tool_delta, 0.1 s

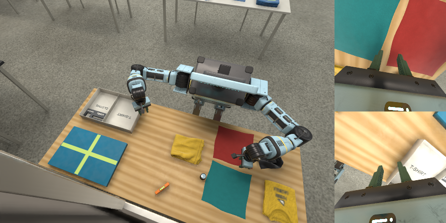R -183 973 620, 1 100 -1, -90 1 -44, 40. L 441 1049 289, 1 100 0, 24 0 97, 40. Base. Camera 1136, -2 84 54, 100 2 0

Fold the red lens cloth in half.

R500500500 L500500500 B496535501
